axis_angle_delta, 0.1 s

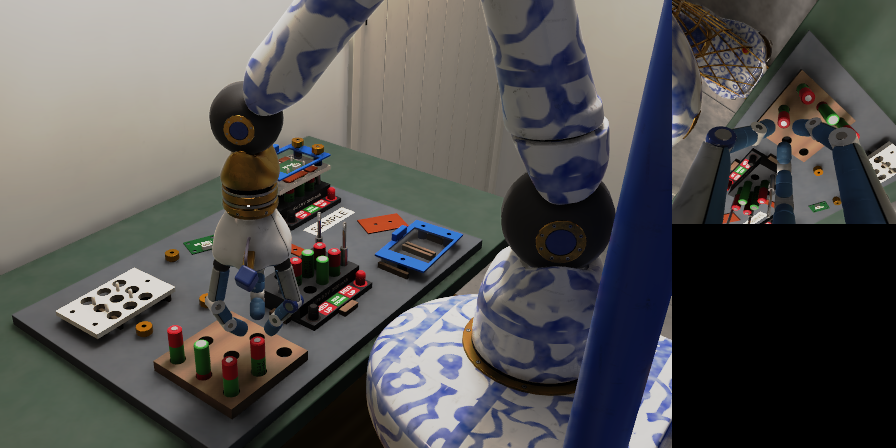R 337 163 112, 0 0 -100, 99 17 0, 24, tips 0 -20 146, 17 10 146, -17 10 147. Base. Camera -161 666 630, 53 -70 -48, -79 -61 2

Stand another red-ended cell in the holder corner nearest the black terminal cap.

position: -0.1 0.0 -0.8; gripper: 2.6; thumb: 0.0 -0.2 0.0; index: 0.2 0.1 0.0; middle: -0.2 0.1 0.0
base: 0.0 0.0 0.0
